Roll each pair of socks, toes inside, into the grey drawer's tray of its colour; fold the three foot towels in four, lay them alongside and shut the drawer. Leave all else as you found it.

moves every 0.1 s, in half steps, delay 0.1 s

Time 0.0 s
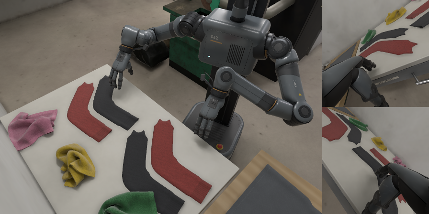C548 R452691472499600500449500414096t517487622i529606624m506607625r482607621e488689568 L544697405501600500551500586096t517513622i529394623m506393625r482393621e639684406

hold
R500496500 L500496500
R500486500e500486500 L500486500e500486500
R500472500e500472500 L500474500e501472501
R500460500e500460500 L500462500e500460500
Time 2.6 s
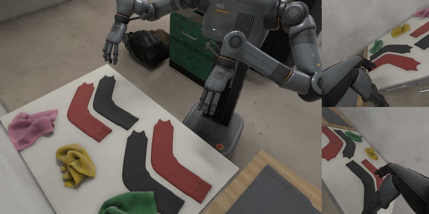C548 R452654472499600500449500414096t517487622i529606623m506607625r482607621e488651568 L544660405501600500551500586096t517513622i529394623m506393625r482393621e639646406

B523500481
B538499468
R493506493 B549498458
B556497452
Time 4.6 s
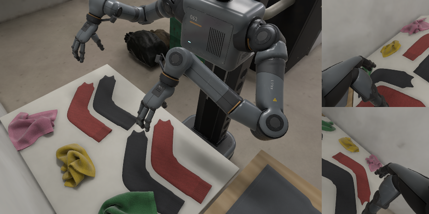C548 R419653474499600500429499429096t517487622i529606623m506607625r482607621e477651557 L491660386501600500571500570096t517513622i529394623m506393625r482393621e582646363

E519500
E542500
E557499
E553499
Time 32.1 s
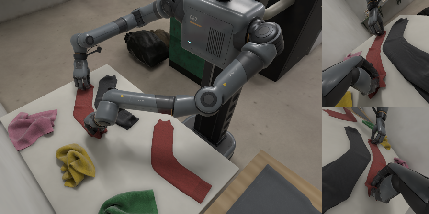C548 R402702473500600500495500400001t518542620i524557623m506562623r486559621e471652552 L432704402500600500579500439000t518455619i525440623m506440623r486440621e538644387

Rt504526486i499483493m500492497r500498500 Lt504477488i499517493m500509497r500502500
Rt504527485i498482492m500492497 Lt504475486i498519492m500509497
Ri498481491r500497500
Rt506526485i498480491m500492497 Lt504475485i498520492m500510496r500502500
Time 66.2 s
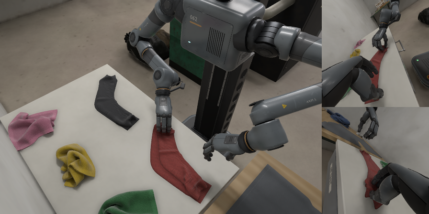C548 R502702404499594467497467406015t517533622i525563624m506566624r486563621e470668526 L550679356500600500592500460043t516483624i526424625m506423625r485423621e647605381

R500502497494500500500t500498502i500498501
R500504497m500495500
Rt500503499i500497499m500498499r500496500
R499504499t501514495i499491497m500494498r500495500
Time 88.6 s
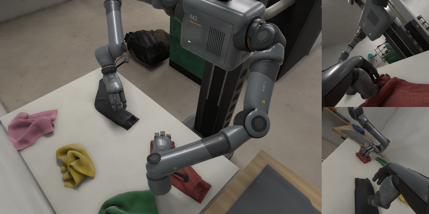C548 R453687427508597477530476408041t516518623i526576624m506576624r485576621e447605538 L502700380502582558497558418021t517472623i525435624m506435624r486436621e572652369

hold
hold
L500490500t500501500i500499500m500499500r500498500
L500478497496500501500t500503500i500496500m500497500r500496500
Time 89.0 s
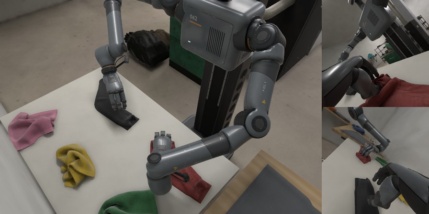C548 R453687427508597477530476408041t516518623i526576624m506576624r485576621e447605538 L503700380502582558497558418023t517473623i525434624m506434624r486434621e573652369

L500470497492500500500e518488484
L501472499490500501500t500503500m500497500e520486483
L501478501489498500500t500503500i500497500m500497500r500497500
L500488503486498500500t500503500m500497500
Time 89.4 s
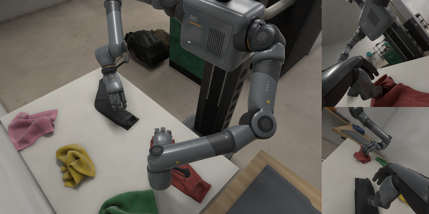C548 R453687427508597477530476408041t516518623i526576624m506576624r485576621e447605538 L503694379501585552497553415029t517476623i526430624m506431625r485430621e576650366

L500494506480498500500t500504500i500496500m500496500r500496500
L500494506475498500500
L500494508470496502500t500505500i500495500m500495500r500495500
L501494510467496502500t500503500i500498500m500497500r500498500
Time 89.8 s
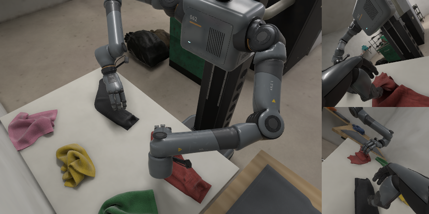C548 R453687427508597477530476408041t516518623i526576624m506576624r485576621e447605538 L502693380501593538499538407037t517480623i526426624m506426625r485426621e580648364

L501496510466496500500t500506500i501494500m500494500r499494500
L500496511463494500500t500503500i500498500m500498500r500498500
L500496511463494500500t500507500i501494500m500494500r499494500
L500496511465494499500t500502500i500498500m500498500r500498500
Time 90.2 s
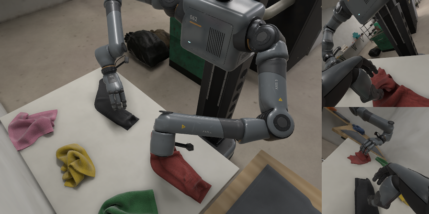C548 R453687427508597477530476408041t516518623i526576624m506576624r485576621e447605538 L503692381500599512502512401047t516485623i526422624m506421625r485421621e586645362

L500498511467496499500t500506500i501494500m500494500r499494500
L499498510469496500500t500502500i500498500m500498500r500498500
L500500508473496499500t500505500i500495500m500495500r500495500
L500500506479496499500m500497500
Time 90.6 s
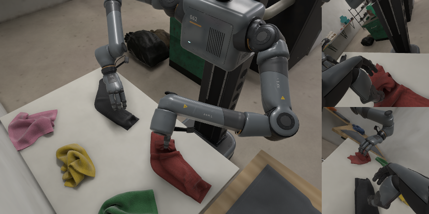C548 R453687427508597477530476408041t516518623i526576624m506576624r485576621e447605538 L502692383500599487506487401056t516489623i527417624m506417625r484417621e588642361

L500500503
hold
L501500501500500500500
hold
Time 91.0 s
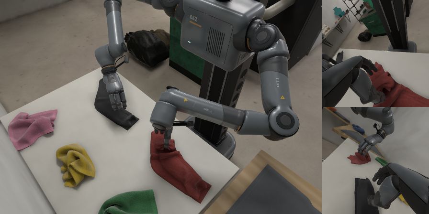C548 R453687427508597477530476408041t516518623i526576624m506576624r485576621e447605538 L502692383501598480507480402062t516492623i527414624m506414625r484414621e588642360

hold
L500500503501492499500
L497500506503484500500t501499500i500501500m500501500r500501500
L497500508504480501500
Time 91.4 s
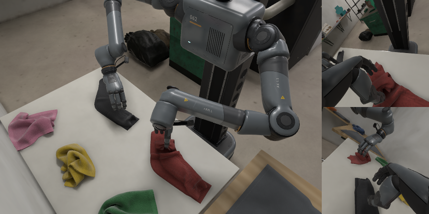C548 R453687427508597477530476408041t516518623i526576624m506576624r485576621e447605538 L502692383502598481511481402062t516492623i527414624m506414625r484414621e588642360

L499500510504478501500
L499500510503476500500t500499500
L497500511504472501500t500498500i500501500r500501500
L497502514506470503500t500499500m500501500e521502501
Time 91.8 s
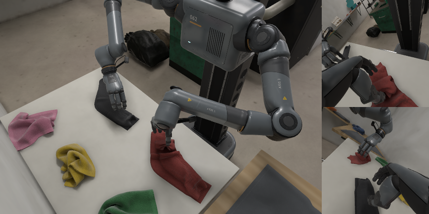C548 R453687427508597477530476408041t516518623i526576624m506576624r485576621e447605538 L502692386505599484528483405060t517491623i527415624m506415625r484415621e590643361

L497502514504470501500t500499500m500501500r500502500
L497502514504468501500i500501500m500502500
L497502514504466504500t500499500i500502500m500502500
L497500514504464504500t500495500i500503500m500501500
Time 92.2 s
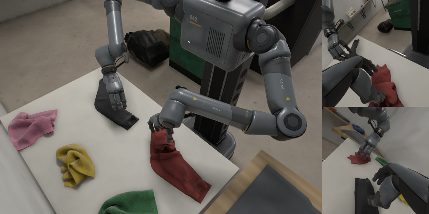C548 R453687427508597477530476408041t516518623i526576624m506576624r485576621e447605538 L501693389507599489550487414058t517491623i527416624m506416625r484416621e595644362

L499502516506464503500t500498500i500502500m500502500r500501500
L497502517504464504500t500495500i500503500
L497502517504464504500t499500500i500501500m500501500r500502500
L497502517504464504500m500501500
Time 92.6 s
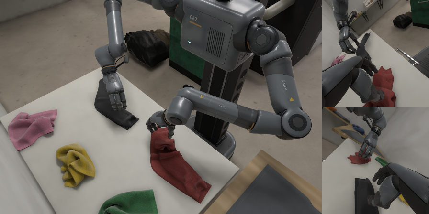C548 R453687427508597477530476408041t516518623i526576624m506576624r485576621e447605538 L501693392506600494572491431052t517487623i527419624m506418625r484417621e600646364

L499504516503464506500t500500501r500502500
L499504516503466506500m500501500
L499504516503466506500
L497504517501466504500t500496499i500503500m500501499r500501500
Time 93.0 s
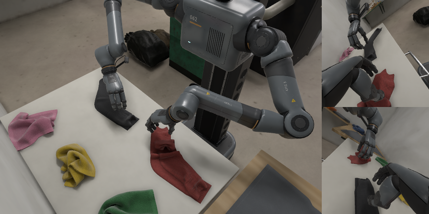C548 R453687427508597477530476408041t516518623i526576624m506576624r485576621e447605538 L500694396504600498588496452051t517487624i527419624m506419625r484419621e605650367

L497504517501468504500t500499499i500501500m500502500
L499504516501470504500t500496499i500502500
L500504514501472504500t500501500r500501500
L499504513501476504500
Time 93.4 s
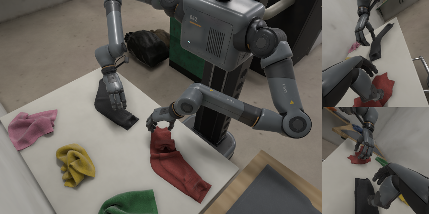C548 R453687427508597477530476408041t516518623i526576624m506576624r485576621e447605538 L500695399501600499597499474047t517484623i526421624m506420625r484420621e609656371

L500506511501478504500m500501500r500501500
L499506510500480503500
L499506510500484503500
L500504508500486503500
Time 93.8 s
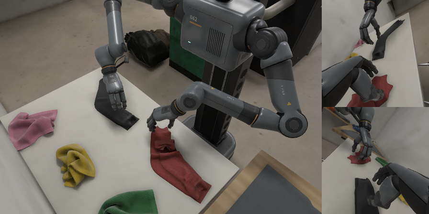C548 R453687427508597477530476408041t516518623i526576624m506576624r485576621e447605538 L499696402498600500600502490047t517485623i526421624m506421625r485421621e610661376

L500504506499490501500
L499506504500494500500
L500508503
L500512503
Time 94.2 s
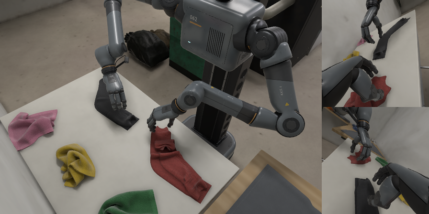C548 R453687427508597477530476408041t516518623i526576624m506576624r485576621e447605538 L499697403497600500600503497047t517485623i526421624m506421625r485421621e610664379

L500514503
L500518503
L501520501
L501520501
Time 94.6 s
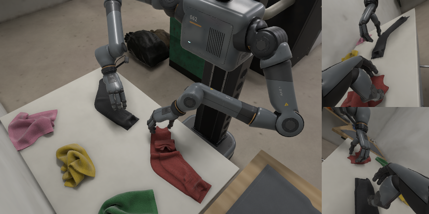C548 R453687427508597477530476408041t516518623i526576624m506576624r485576621e447605538 L499700404497600500600503497047t517485623i526421624m506421625r485421621e611665381

L501520501
L499516501
L500512500
L500506500
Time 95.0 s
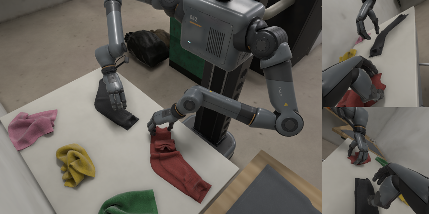C548 R453687427508597477530476408041t516518623i526576624m506576624r485576621e447605538 L499704404497600500600503497047t517485623i526421624m506421625r485421621e611665382

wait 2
Lt500499500r500505500
Lt501487498i499507499m500504499r501506500
Lt502475495i499514498m500507498
Lt503467491i499518497m500510498r500504500
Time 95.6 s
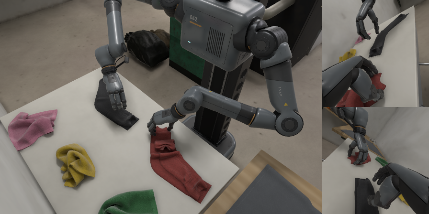C548 R453687427508597477530476408041t516518623i526576624m506576624r485576621e447605538 L499704404498600500600502497045t517484623i526423624m506422624r485424621e611666382

Lt502474492i499516497m500510498r500505500
Lt501489497i499509498m500508499r501507500
Lt499502502i500502500m500505500r501508500
Lt499506504i500501501m500503501r501507500
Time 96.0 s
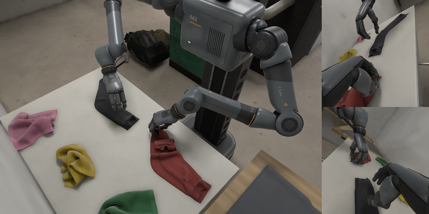C548 R453687427508597477530476408041t516518623i526576624m506576624r485576621e447605538 L499705404498600500600502497002t519455617i525439622m506433622r485430621e612666382

Lt499507504i500500501m500501501
Lt499510503i500497501m500499501r500500499
Lt499512504i500495502m500499502r500498499
Lt499510503m500498502
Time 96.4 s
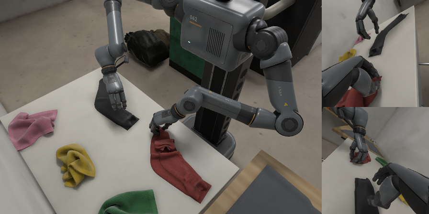C548 R453687427508597477530476408041t516518623i526576624m506576624r485576621e447605538 L499705404497600500600503497008t518462621i525439623m506436623r486437621e612666382

Lt499505502i500498501m500499501r500502500
Lt501490497i500506498m500502499r500505500
Lt502478493i499512497m500506498
Lt503475491i499513496m500507498
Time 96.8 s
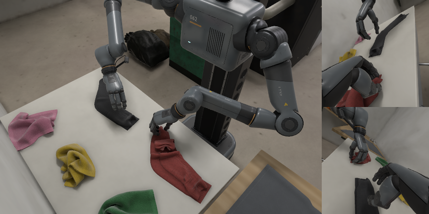C548 R453687427508597477530476408041t516518623i526576624m506576624r485576621e447605538 L499704404497600500600503497017t517469623i525436624m506435624r486437621e612666382

Lt503479491i499511496m500507498
Lt503482491i499512495m500506498r500502500
Lt503481491i499513495r500503500
Li499514495m500505498
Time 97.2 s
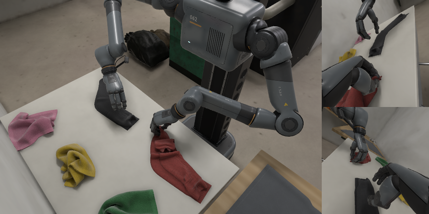C548 R453687427508597477530476408041t516518623i526576624m506576624r485576621e447605538 L499705404497600500600503497000t518455620i525441623m506441623r486441621e612666382

Lt503481491i499515495m500506498
Lr500502500
Lt503480490i499516494
Lm500507498
Li499516494r500501500
Lt503479490
Li499517493r500501500
Lm500507497r500501500
Lt503478489
Lr500501500
hold
L500496497506500500500
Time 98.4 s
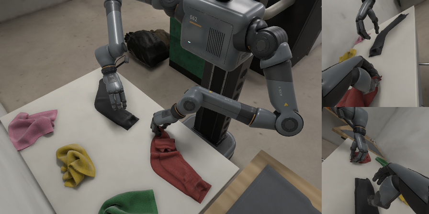C548 R453687427508597477530476408041t516518623i526576624m506576624r485576621e447605538 L499705404497600500600503497000t517455621i525441624m506442624r487445621e612666382

L500488494514500500500
L499476490524500499500
L500470486533502498500i499518493m500508497
L500470483534502500500
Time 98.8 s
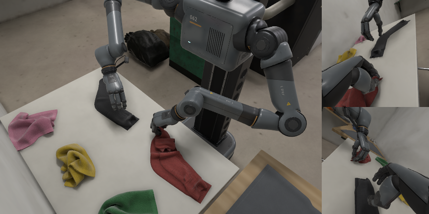C548 R453687427508597477530476408041t516518623i526576624m506576624r485576621e447605538 L499701403498599513600502497000t517455621i525441624m506442624r487446621e612664380

L501474482531500500500
L501476479530500498500r500501500
L500478477528500500500
L501480473527498498500
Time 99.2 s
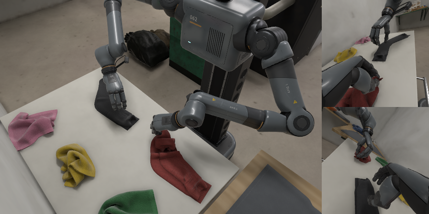C548 R453687427508597477530476408041t516518623i526576624m506576624r485576621e447605538 L499695400499593536600503497000t517455621i525441624m506443624r487446621e614658376

L503482472527498498500
L503486469525498500500
L503492469525498500500
L504498467524498499500
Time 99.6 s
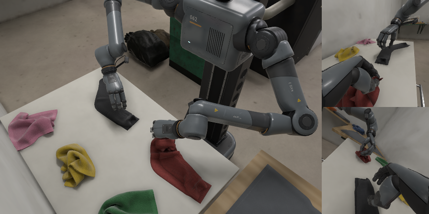C548 R453687427508597477530476408041t516518623i526576624m506576624r485576621e447605538 L499692394498584553600503499000t517455621i525441624m506443624r487447621e614655373

L503500466523496500500
L503502463523496500500
L504502465523496500500
L504502465521494501500
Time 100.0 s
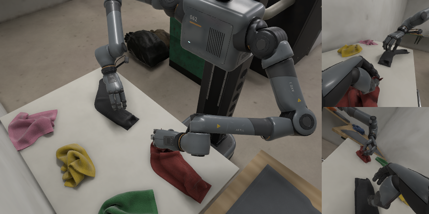C548 R453687427508597477530476408041t516518623i526576624m506576624r485576621e447605538 L500691387497574567600502502000t517455621i525441624m506443624r487447621e614656374

L504502462518494501500
L504502462516496501500
L504504467511496500500
L504506467508496500500
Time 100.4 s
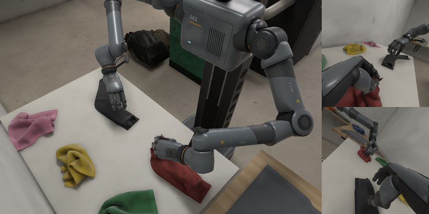C548 R453687427508597477530476408041t516518623i526576624m506576624r485576621e447605538 L501691379493564576600503507000t517455621i525441624m506443624r487447621e612657374

L504508465508496500500
L504512465507496501500
L504514467506496500500
L506516472503496500500
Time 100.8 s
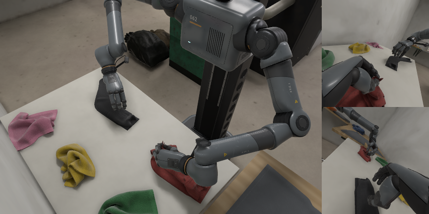C548 R453687427508597477530476408041t516518623i526576624m506576624r485576621e447605538 L502693372490560580599503510000t517455621i525441624m506443624r487447621e610658374

L504512479503496500500
L503508486
L501504493
hold
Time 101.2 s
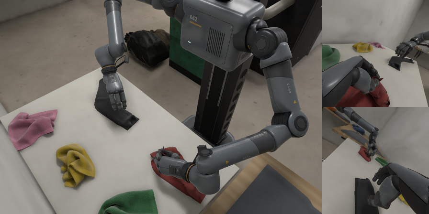C548 R453687427508597477530476408041t516518623i526576624m506576624r485576621e447605538 L502696368489558581599503512000t517455621i525441624m506443624r487447621e609659374

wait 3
L501500493
L501500487t503480491i499517494
L501500487t503484493i499514495m500506498
L501500487t502485493i499513495
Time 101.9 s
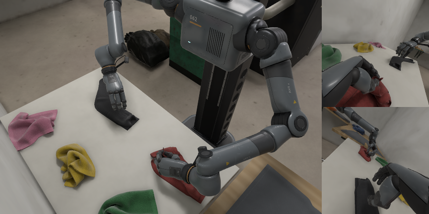C548 R453687427508597477530476408041t516518623i526576624m506576624r485576621e447605538 L502696366489558581599503512000t517455621i525441624m506442624r487447621e608659374

L501502490t502491496i499510496m500504498r500498500
Lt500502500i500504498m500500499r500496500
L500500497t500513502i500496500m500495500r499491500
Lt500511502i500498500m500497500r499494500
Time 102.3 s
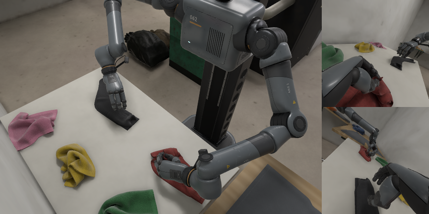C548 R453687427508597477530476408041t516518623i526576624m506576624r485576621e447605538 L503696364489558581599503512000t517456621i525441624m506442624r487445620e607659374

L501500496t500517503i501492501m500492501r499491500
L501500496t500507501i500497500m500497500r500497500
Lt500508500i501493500m500493500r499493500
L500500497t500500499i500499500m500499500r500499500
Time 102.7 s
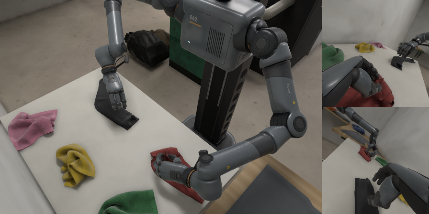C548 R453687427508597477530476408041t516518623i526576624m506576624r485576621e447605538 L503696363489558581599503512019t517472624i525436625m506436625r486436620e607658373

L501500496t500505500i501494500m500494500r499494500
Lt500506500i501494500m500494500r499494500
L500500497
hold
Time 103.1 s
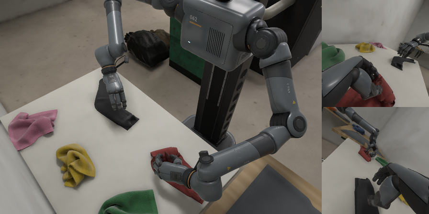C548 R453687427508597477530476408041t516518623i526576624m506576624r485576621e447605538 L503696363489558581599503512029t517476623i526431624m506431624r485431621e607658373

hold
hold
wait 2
L500494497497500500500t500501500i500499500m500499500r500499500
L500488494t500502500i500498500m500497500r500497500
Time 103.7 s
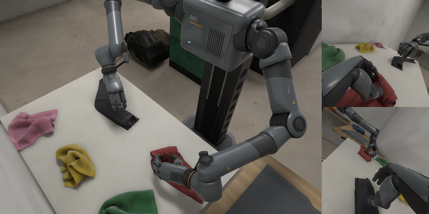C548 R453687427508597477530476408041t516518623i526576624m506576624r485576621e447605538 L503696362489558580599503512035t517479623i526427624m506428624r485427621e607658373

L501482490494502500500i500498500
L503480489492502500500t500503500i500497500r500497500
L504478487490502499500m500498500
L503478489490504499500t500503500i500497500m500498500r500498500
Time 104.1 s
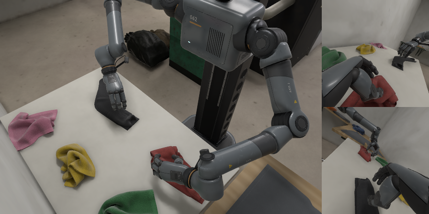C548 R453687427508597477530476408041t516518623i526576624m506576624r485576621e447605538 L503692360490562577599503511040t517481623i526425625m506425625r485424621e607657372

L501480490490504499500t500503500m500498500r500498500
L501484490490504499500i500498500m500498500r500498500
L500490494489504500500t500502500m500498500r500498500
L499494499489506500500t500502500i500498500m500498500r500498500
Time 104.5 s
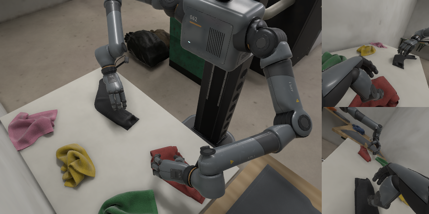C548 R453687427508597477530476408041t516518623i526576624m506576624r485576621e447605538 L504688358493568573600503508045t517484623i526422625m506422625r485422621e607654370

L499498501489508497500
L500500503489508497500t500502500i500498500m500498500r500498500
L499500504489512497500
L497498506487514499500t500502500i500498500m500498500r500498500
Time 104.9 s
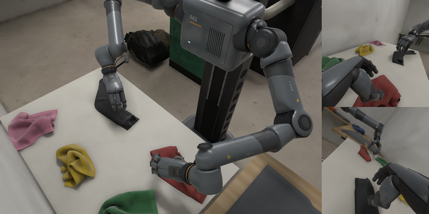C548 R453687427508597477530476408041t516518623i526576624m506576624r485576621e447605538 L504689358498574567600502502049t517486623i527420625m506420625r484420621e607652369

L497498508486516497500
L497500508486518497500t500502500i500498500m500498500r500498500
L497498508486522497500
L499500510486524497500t500502500i500498500r500498500
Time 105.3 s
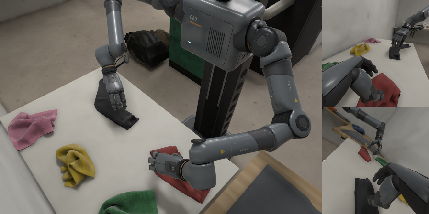C548 R453687427508597477530476408041t516518623i526576624m506576624r485576621e447605538 L503688359507581559599500488053t517488623i527419625m506418625r484418621e604651367

L496500510483524497500m500499500e479484487
L496500513483526497500t500502500m500499500
L496498513483528500500i500499500
L497500514483528500500t500502500i500499500m500498500r500499500
